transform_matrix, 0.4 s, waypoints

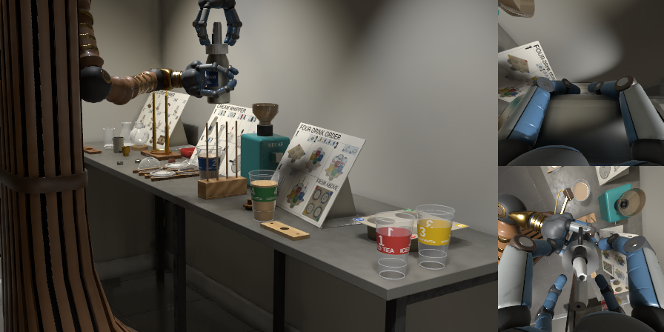R 527 42 550, 1 0 -100, 42 -91 0, 96, tips 0 -58 179, 58 0 179, 0 58 179, -58 0 179. L 566 3 420, 70 -71 3, 49 51 70, 35, tips 0 32 175, 21 6 170, -5 -23 170, -22 -8 170. Base. Camera -739 -2116 604, 53 82 -19, 84 -54 1
right matrix: 0.908 0.418 0.006 0.527 0.418 -0.908 -0.003 0.042 0.005 0.005 -1.000 0.550; gripper: 0.096; thumb: 0.000 -0.058 0.179; index: 0.058 0.000 0.179; middle: 0.000 0.058 0.179; ring: -0.058 0.000 0.179
left matrix: 0.516 0.494 0.700 0.566 0.479 0.510 -0.714 0.003 -0.710 0.704 0.027 0.420; gripper: 0.035; thumb: 0.000 0.032 0.175; index: 0.021 0.006 0.170; middle: -0.005 -0.023 0.170; ring: -0.022 -0.008 0.170
base: 0.000 0.000 0.000

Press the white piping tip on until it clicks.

right matrix: 0.908 0.418 0.009 0.526 0.418 -0.908 0.000 0.042 0.008 0.004 -1.000 0.531; gripper: 0.085; thumb: 0.000 -0.052 0.179; index: 0.052 0.000 0.179; middle: 0.000 0.053 0.179; ring: -0.053 0.000 0.179
left matrix: 0.511 0.499 0.700 0.566 0.484 0.505 -0.714 0.003 -0.710 0.704 0.017 0.421; gripper: 0.020; thumb: -0.002 0.013 0.165; index: 0.005 -0.004 0.162; middle: 0.004 -0.004 0.161; ring: -0.004 0.003 0.161
